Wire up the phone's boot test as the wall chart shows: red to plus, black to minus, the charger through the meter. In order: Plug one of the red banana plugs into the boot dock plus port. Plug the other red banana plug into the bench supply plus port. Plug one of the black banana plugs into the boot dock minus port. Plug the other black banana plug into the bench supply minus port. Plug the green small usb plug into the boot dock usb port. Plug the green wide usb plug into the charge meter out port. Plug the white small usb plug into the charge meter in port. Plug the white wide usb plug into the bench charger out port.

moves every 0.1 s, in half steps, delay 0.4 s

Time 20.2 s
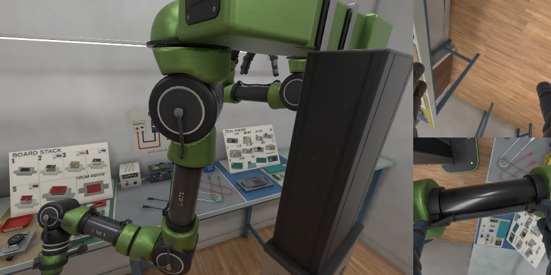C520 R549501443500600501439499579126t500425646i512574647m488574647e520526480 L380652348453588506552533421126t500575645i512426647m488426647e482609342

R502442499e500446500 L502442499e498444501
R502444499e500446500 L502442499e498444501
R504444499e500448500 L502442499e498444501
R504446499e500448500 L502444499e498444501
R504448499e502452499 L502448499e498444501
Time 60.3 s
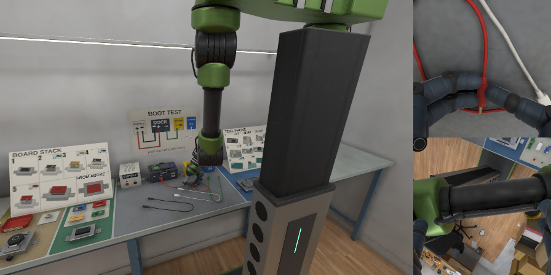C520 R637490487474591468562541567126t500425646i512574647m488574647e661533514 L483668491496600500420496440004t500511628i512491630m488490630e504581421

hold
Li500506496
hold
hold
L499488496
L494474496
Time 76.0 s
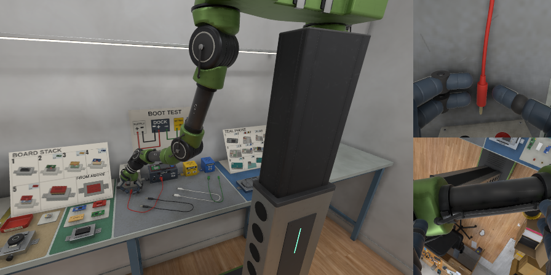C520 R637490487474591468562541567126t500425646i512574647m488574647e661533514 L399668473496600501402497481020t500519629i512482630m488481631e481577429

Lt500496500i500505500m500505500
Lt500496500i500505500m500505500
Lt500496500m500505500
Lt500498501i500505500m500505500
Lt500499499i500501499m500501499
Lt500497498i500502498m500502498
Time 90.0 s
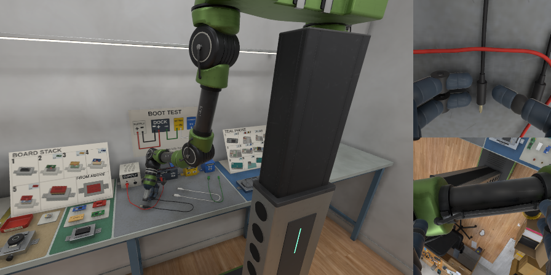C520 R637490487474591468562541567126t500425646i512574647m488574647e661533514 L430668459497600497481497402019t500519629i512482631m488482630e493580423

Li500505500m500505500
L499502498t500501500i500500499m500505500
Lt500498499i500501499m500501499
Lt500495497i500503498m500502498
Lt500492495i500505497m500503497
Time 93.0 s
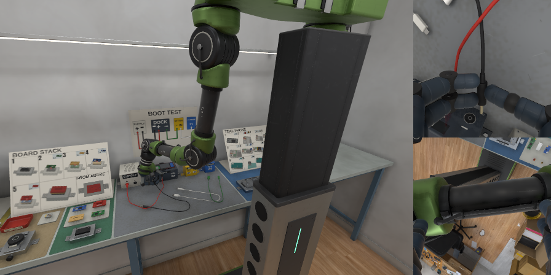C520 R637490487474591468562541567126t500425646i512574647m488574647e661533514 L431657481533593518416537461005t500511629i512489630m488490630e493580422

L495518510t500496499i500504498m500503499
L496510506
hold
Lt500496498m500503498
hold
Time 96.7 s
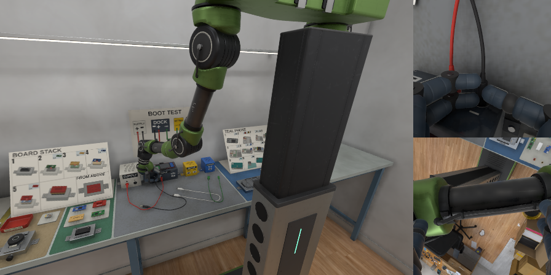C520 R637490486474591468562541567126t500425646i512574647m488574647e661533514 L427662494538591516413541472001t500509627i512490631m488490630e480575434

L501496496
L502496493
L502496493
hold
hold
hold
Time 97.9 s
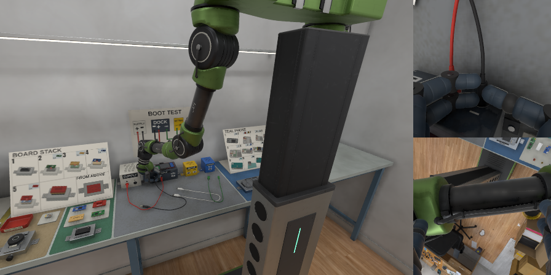C520 R637490487474591468562541567126t500425646i512574647m488574647e662533514 L427662494537591517413540472001t500509627i512490631m488490631e482576433

Lt500492495i500508496m500508496
Lt500499499i500501499m500501499
Lt500501500i500499500m500499500
Lt500503500i500497500m500497500
Lt500504500i500496500m500496500
Lt500507501i500493500m500493500
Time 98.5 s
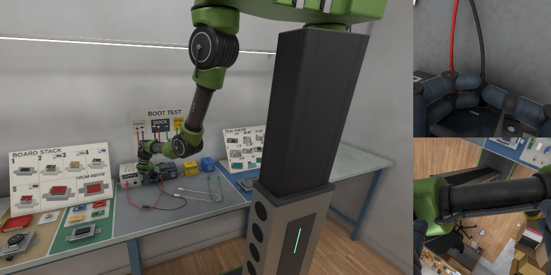C520 R637490487474591468562541567126t500425646i512574647m488574647e662533514 L427662494537591517413540472002t500509627i512490631m488490631e481576433

Lt500507502m500494500
Lt500506502m500495500
Li500498499
hold
L501496496
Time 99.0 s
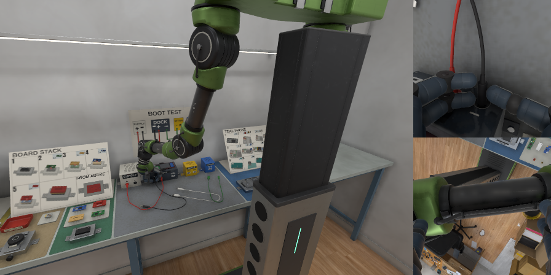C520 R637490487474591468562541567126t500425646i512574647m488574647e662533514 L427662493537591516413540472015t500516628i512484631m488484631e481576433

L501488491t500501500
L503478486
L505468483
L507462483
L505462483
L504468488
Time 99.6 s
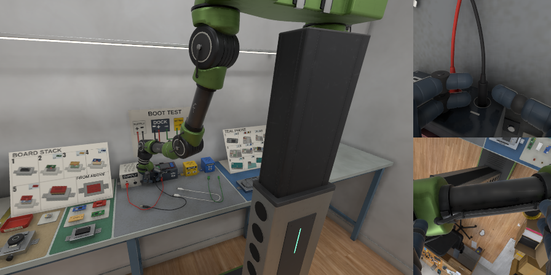C520 R637490487474591468562541567126t500425646i512574647m488574647e662533514 L427661493537591517413540472020t500519629i512482630m488481631e482577432

L503480490
hold
hold
hold
hold
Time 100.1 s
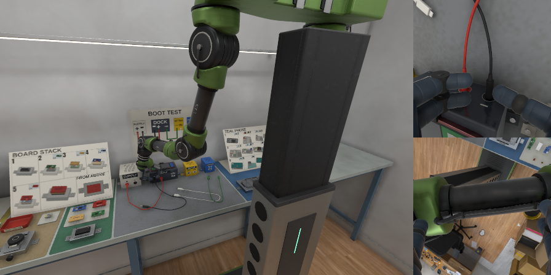C520 R637490487474591468562541567126t500425646i512574647m488574647e662533514 L428654490537591517413540472021t500520629i512482630m488481631e486578429

hold
hold
L498500501
hold
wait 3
L501498468496480508500
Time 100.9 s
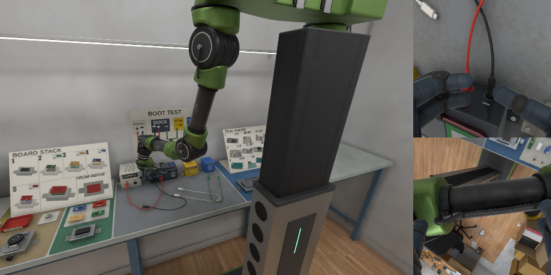C520 R637490487474591468562541567126t500425646i512574647m488574647e662533514 L428654490537591516413540472021t500520629i512482630m488481631e485578429

L501498436493460515500
L503498397485434522500
L504498373480418526500
L503498361474410528500
L502500357470406528500
L500502358466404523500
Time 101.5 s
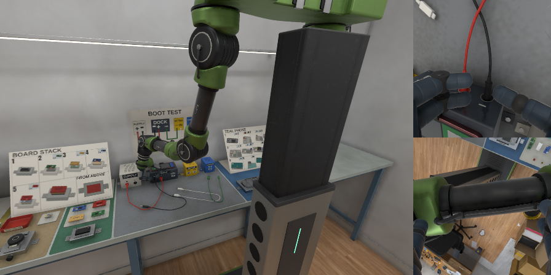C520 R637490487474591468562541567126t500425646i512574647m488574647e662533514 L428654483528594519417534456021t500520629i512482630m488481631e491580424

L498506363464406519500
L498510386469422513500
L499514413475442507500
L500516447484466504500
L499514473492482501500
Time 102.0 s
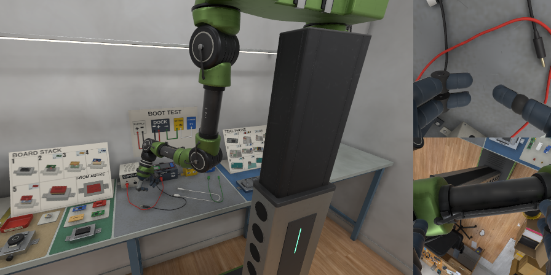C520 R637490487474591468562541567126t500425646i512574647m488574647e661533514 L428654458503599511452511413021t500520629i512482630m488481631e501581414

L500510489
hold
L499502498
hold
hold
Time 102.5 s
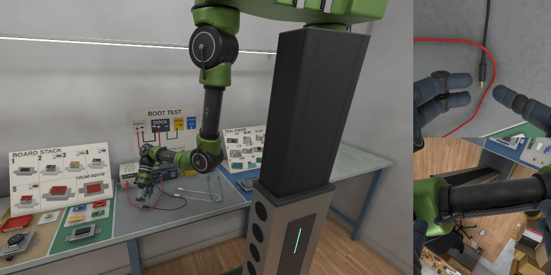C520 R637490487474591468562541567126t500425646i512574647m488574647e661533514 L428656444497600497483497401021t500520629i512482630m488481631e501581414

L501514502500502500500
L500528506499504498500
L501540508499506498500
L499542509500506500500
L500540506
L501536502
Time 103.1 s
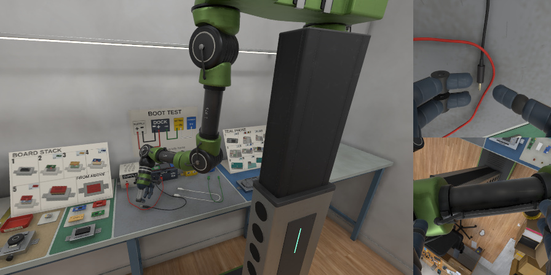C520 R637490487474591468562541567126t500425646i512574647m488574647e661533514 L428658444497600497483496402021t500520629i512482630m488481631e500581415

L502528499
L499520498
L499512498
L499508496
L499504492
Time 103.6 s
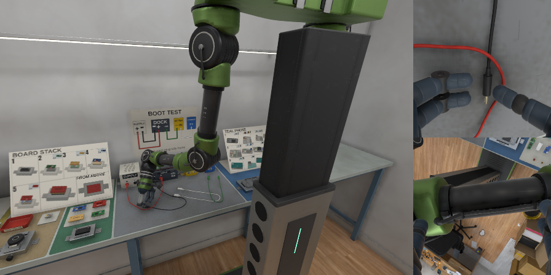C520 R637490487474591468562541567126t500425646i512574647m488574647e661533514 L428666446497600497480496402021t500520629i512482630m488481631e498581416

L497504486
L499502485
hold
hold
hold
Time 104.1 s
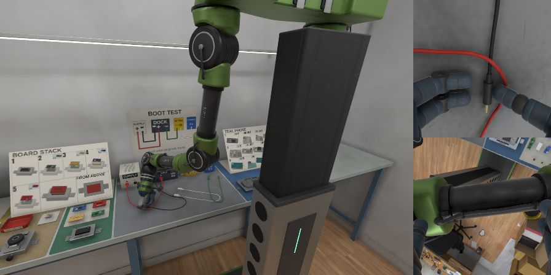C520 R637490487474591468562541567126t500425646i512574647m488574647e661533514 L428668445497600497480496402021t500520629i512482630m488481631e498581417

Lt500501501
Li500500501
hold
hold
L497502497t500495500i500505500m500505500
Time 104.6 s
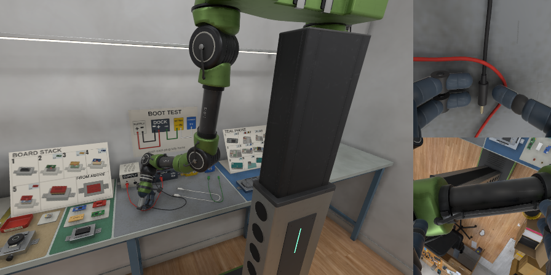C520 R637490487474591468562541567126t500425646i512574647m488574647e661533514 L428668444497600497480496402021t500519629i512482630m488481631e498581416

L495502498
Li500505500m500505500
Lt500495500i500505500m500505500
Lt500495500i500505500m500505500
Li500505500m500505500
Lt500501500i500499500m500503500
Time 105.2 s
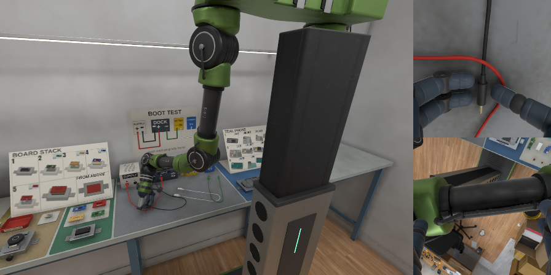C520 R637490487474591468562541567126t500425646i512574647m488574647e661533514 L428668444497600497480496402012t500515629i512486630m488486631e498581416

Lt500497499i500502499m500503499
Lt500494497i500505498m500504497
Lt500492496i500507497m500506496
L499498498i500506497
L499488498
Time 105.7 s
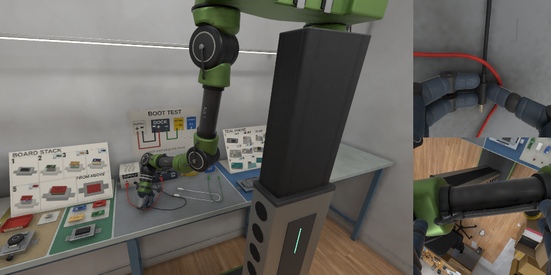C520 R637490487474591468562541567126t500425646i512574647m488574647e661533514 L427668444497600497480496402007t500513629i512489631m488489631e498581416

L499472498
L499454498
L492444507500510500500
L480442522502528499500t500495498i500504498m500504498
L464450543502550499500
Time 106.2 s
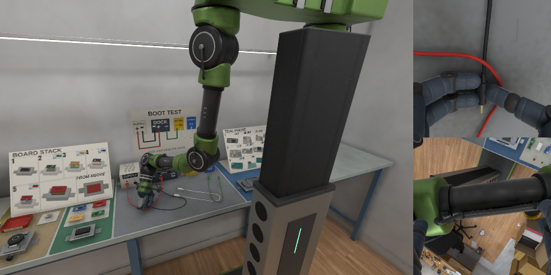C520 R637490487474591468562541567126t500425646i512574647m488574647e661533514 L427667444497600497480496402004t500511629i512490631m488490630e498581416

L451466560501568497500
L443480571501578497500t500495497
L438492575501584497500
L435498580504586499500
L434506583504586499500t500494497
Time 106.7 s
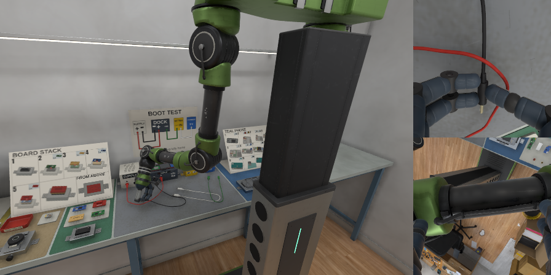C520 R637490487474591468562541567126t500425646i512574647m488574647e661533514 L424657448497600498464497407005t500512629i512490631m488490630e499581416

L438512582504580499500t500493496i500505497m500505497
L443522578504570499500
L455528565502552499500i500506497
L468530548503532501500
L483528529
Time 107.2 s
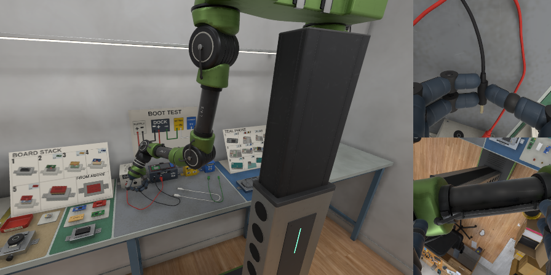C520 R637490487474591468562541567126t500425646i512574647m488574647e661533514 L412656465499600500419499442004t500511629i512489631m488490630e491580422

L492522518
L495516510t500496497i500504498m500503498
hold
hold
Lt500495498
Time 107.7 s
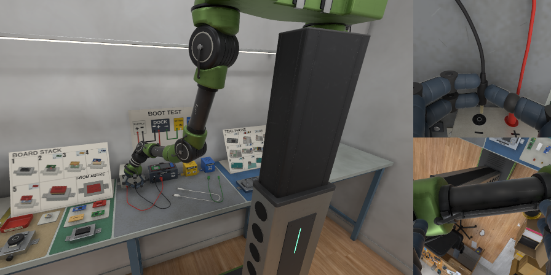C520 R637490487474591468562541567126t500425646i512574647m488574647e662533514 L404661476499600501405500467004t500511629i512490631m488490630e484578429

hold
hold
L498498501t500492496i500506497m500506498
L498498505t500489493i500509495m500508496
L496496508m500509496
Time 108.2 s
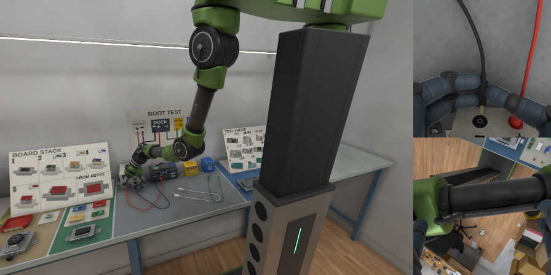C520 R637490487474591468562541567126t500425646i512574647m488574647e662533514 L404663477499600502405500468005t500512629i512489631m488490630e483577429

L497496510499502498500t500489493i500510495m500509495
L497498510t500491495
L497498510
L496500508
L494498508i500510494m500510494
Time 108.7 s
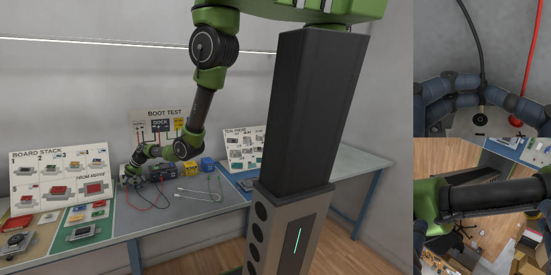C520 R637490487474591468562541567126t500425646i512574647m488574647e662533514 L404663478499600502405500467002t500509627i512490631m488490631e482577430

L494500508
L493498511t500491494i500511493m500511493
L493498511t500490494
Lt500488493i500513492m500513492
Lt500488492i500513491m500513491
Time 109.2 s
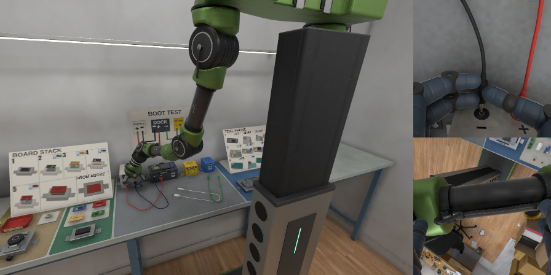C520 R637490487474591468562541567126t500425646i512574647m488574647e662533514 L403663480500600501405500468001t500509627i512490631m488490631e481576432

hold
hold
hold
L500496500t500490494i500512492m500512493
L502494493t500491495i500511493m500511493
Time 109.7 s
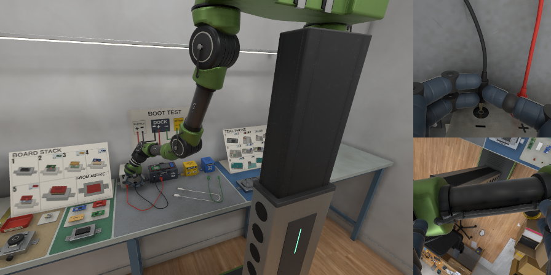C520 R637490487474591468562541567126t500425646i512574647m488574647e661533515 L403663480500600501405500468001t500509627i512490631m488490631e480576433

L504494488t500492496i500510494m500510494
L505494483
Lt500493496i500509494m500509494
L502498489
Lt500494497
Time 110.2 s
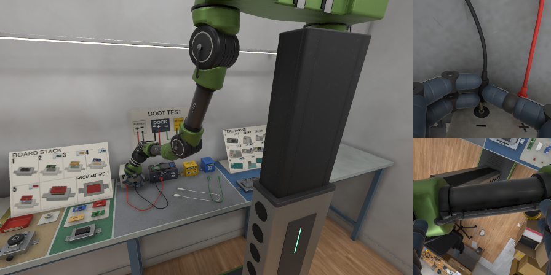C520 R637490487474591468562541567126t500425646i512574647m488574647e661533514 L403662481500600502405500468001t500509628i512490631m488491631e481576432

L501500496i500508494
hold
Lm500508495
L500498500500496500500
L500496500498492501500
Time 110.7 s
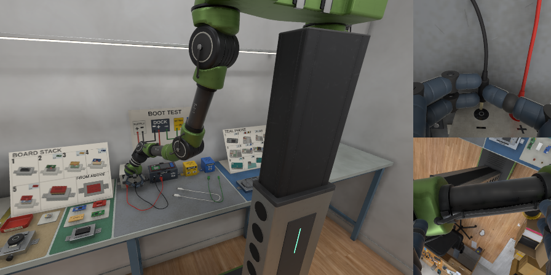C520 R637490487474591468562541567126t500425646i512574647m488574647e662533514 L403662479500600502405500468002t500509628i512491631m488491631e482577431

L499496503498490501500
L498498505
L498498507
L496498508500498500500
L495498510
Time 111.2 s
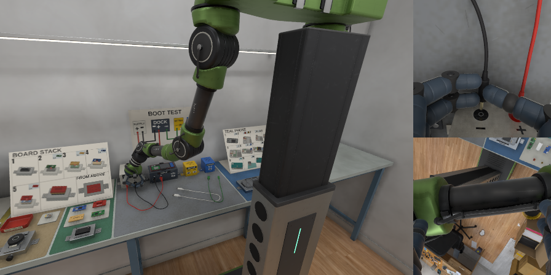C520 R637490487474591468562541567126t500425646i512574647m488574647e662533514 L403662479500600501406500466002t500510628i512491631m488491631e482577431

L494500513
L495500510
L496500506
L497498503
hold
